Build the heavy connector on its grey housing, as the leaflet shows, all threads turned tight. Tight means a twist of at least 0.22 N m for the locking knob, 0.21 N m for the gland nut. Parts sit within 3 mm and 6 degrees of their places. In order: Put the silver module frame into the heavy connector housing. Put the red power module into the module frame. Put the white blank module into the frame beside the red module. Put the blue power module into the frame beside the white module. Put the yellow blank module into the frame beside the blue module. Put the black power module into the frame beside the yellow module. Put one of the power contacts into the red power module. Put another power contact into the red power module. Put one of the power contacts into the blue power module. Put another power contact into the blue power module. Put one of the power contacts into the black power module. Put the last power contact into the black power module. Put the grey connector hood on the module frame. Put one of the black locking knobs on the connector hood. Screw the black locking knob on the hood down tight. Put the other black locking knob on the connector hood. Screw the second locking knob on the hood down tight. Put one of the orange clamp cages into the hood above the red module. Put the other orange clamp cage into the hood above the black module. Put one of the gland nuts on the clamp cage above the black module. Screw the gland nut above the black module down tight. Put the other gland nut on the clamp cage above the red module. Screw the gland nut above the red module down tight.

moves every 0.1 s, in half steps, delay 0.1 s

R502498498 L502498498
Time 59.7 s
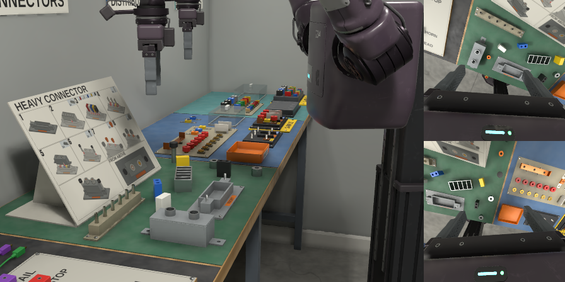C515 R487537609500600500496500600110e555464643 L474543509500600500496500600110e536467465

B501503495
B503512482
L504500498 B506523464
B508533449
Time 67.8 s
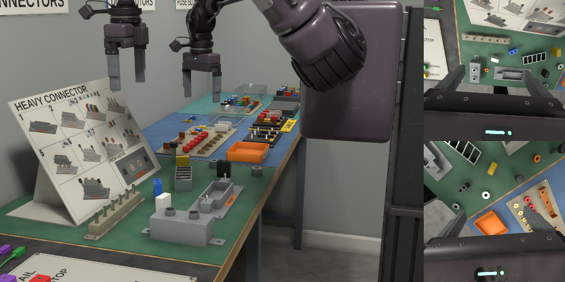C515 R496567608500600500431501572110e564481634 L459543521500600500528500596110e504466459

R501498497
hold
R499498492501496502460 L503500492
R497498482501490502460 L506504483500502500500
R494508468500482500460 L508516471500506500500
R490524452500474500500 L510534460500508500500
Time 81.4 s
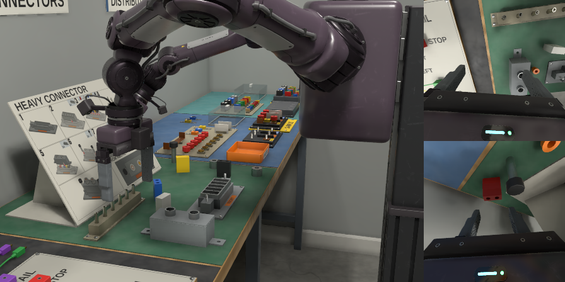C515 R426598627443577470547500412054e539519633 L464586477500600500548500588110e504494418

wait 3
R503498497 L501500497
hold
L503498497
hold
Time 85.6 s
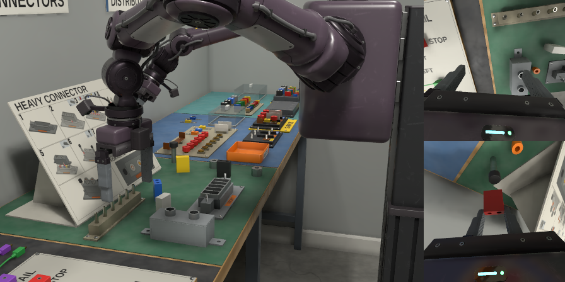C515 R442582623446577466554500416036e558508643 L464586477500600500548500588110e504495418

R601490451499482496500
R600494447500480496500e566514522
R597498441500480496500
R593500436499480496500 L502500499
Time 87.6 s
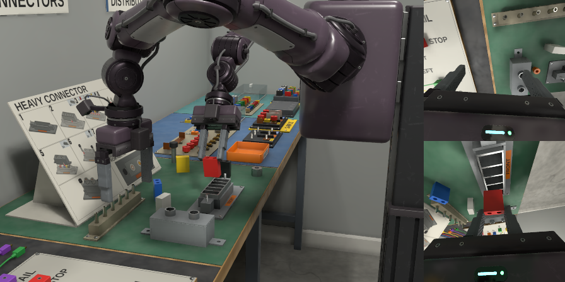C515 R502590533487581443594493468036e544506635 L464587477500600500548500588110e504494418

R500502472500496500500
R502502484
R502500495500498500500
hold
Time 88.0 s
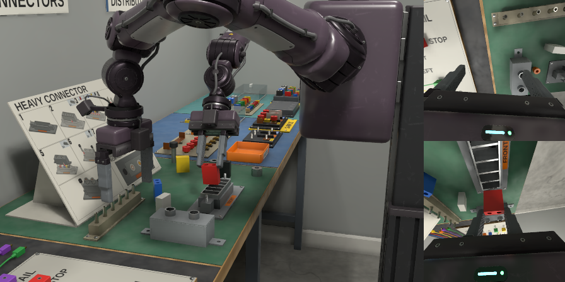C515 R502591525489581443595493471036e537507630 L464587477500600500548500588110e504494418

hold
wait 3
R501500504
hold
hold
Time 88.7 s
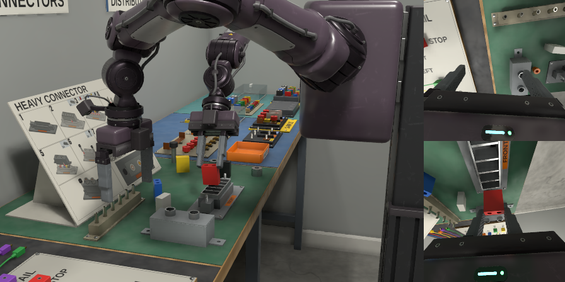C515 R502591526489581443596493472036e537507630 L464587477500600500548500588110e504494418

hold
R503514503
R503526503
R503524501
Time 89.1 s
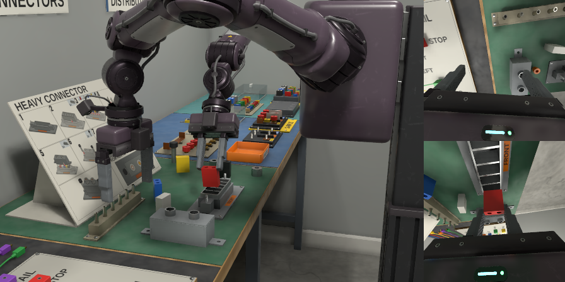C515 R502593526489581443596493472036e537507630 L464587477500600500548500588110e504494418

R503514501
R497506499
R495500498
R499500498497500503500
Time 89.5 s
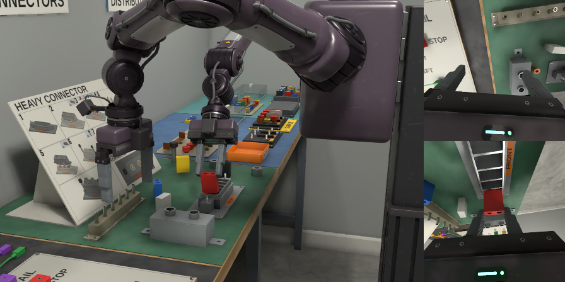C515 R501596526490581443596492472036e535510629 L464587477500600500548500588110e504494418

R501502502496502506500
R503506503493500509500
R506508504494500511500
R506504504497500508500
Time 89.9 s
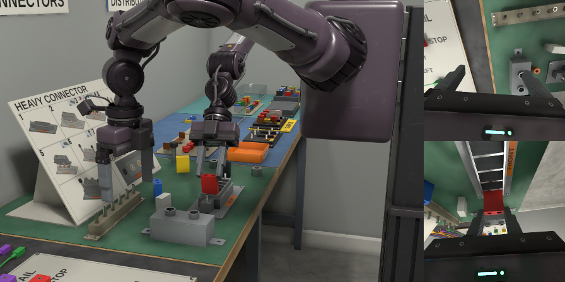C515 R502597526486579440596496472036e537512631 L464587477500600500548500588110e504494418

R503500503499500503500
hold
hold
hold
R503510501499500503500
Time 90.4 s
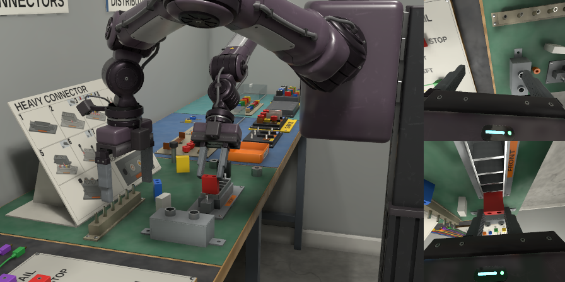C515 R502598526484578439596498472036e539513633 L464587477500600500548500588110e504494418

R504522500
R505528502499500503500
R503526503499500503500e497516499
R503518501e497510499
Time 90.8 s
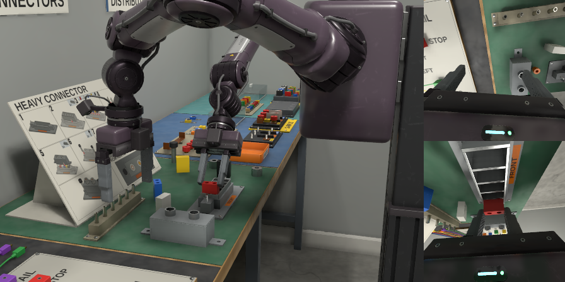C515 R502602526483577439596499472036e538516633 L464587477500600500548500588110e504494418

R503508501e497506497
R503502501e497500497
Re497496497
hold
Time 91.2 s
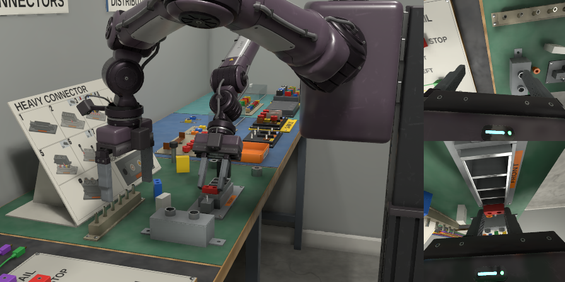C515 R502604526482577438596499472036e538517632 L464587477500600500548500588110e504495418

hold
R503500501500500500511
hold
hold
hold
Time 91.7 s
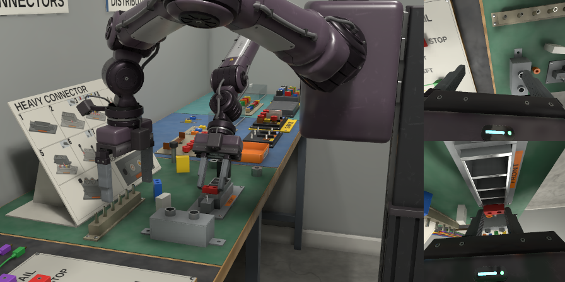C515 R502604526482577438596499472046e538517632 L464587477500600500548500588110e504495418

hold
hold
R503482501 L506492510500500500460
R502466506500502500500 L509488524500500500460
R495464532507512497500 L515496544500500500460
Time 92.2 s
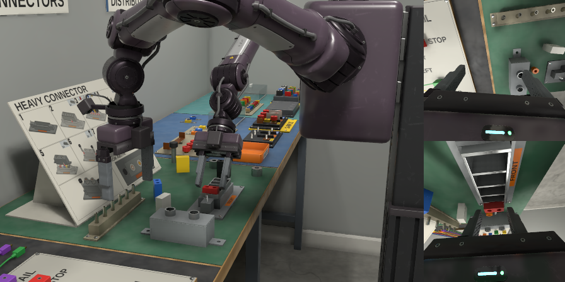C515 R502601527482577439596499471047e539515633 L465585479500600500548500588105e503494419

R486470563515526494500 L522508562500500500460e470484546
R479476591522536491500 L525520576500500500465e463486561
R476478610525542488500 L527526586e456498570
R475480614526546484500 L527532588e451520568
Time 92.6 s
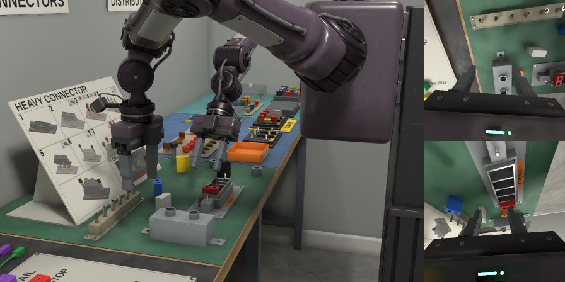C515 R499596542475585453588499452047e545509636 L469589492500600500548500588068e498491428

R478480616524546480500 L527534586e454524569
R477482614524546478500 L524534574e462520568
R479482613523546476500 L522528562
R482482614520546475500 L517522549
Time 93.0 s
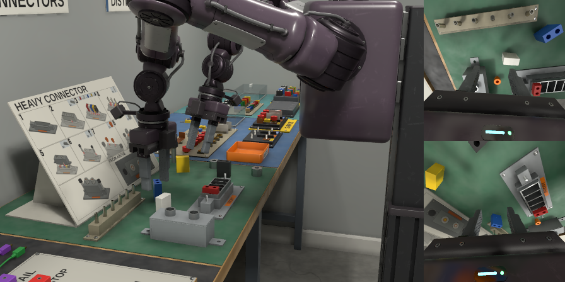C515 R493592567477595478565499424047e551501638 L474596510500600500548500588055e488495443

R483482612518546474500 L512518538
R486484597514542475500e488480485 L509510524
R488486582511534479500 L506504510
R490488564508528482500 L503502503
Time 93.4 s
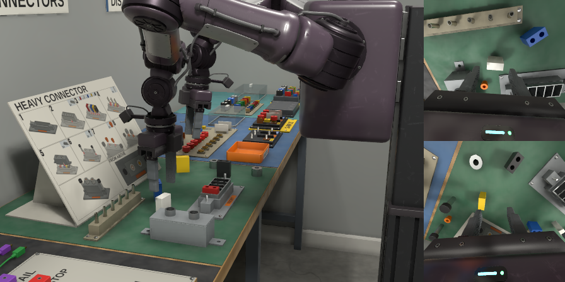C515 R489588590491599495537499407047e552497637 L476600518500600500548500588055e485497451

R493490548508522486500
R497492531505514492500
R500496517502506495500
hold
